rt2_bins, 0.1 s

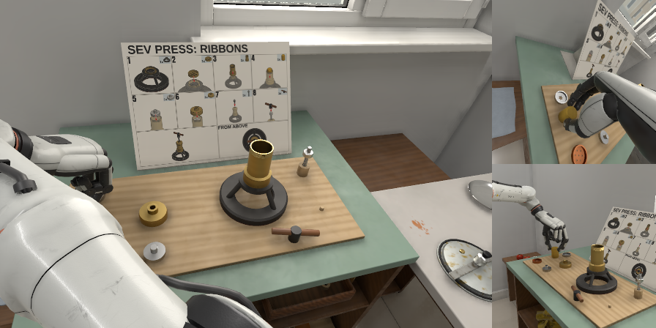R 842 218 68, -1 0 -100, 56 -83 0, 31, tips 21 38 177, 34 90 178, 9 90 178, -14 57 89, -30 57 79. Camera 343 163 559, 64 -40 -65, -46 -88 10

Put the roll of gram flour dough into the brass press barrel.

0 129 127 131 128 128 128 224 128 128 128 127 127 128 127 127 128 128 128 127 128 129 127
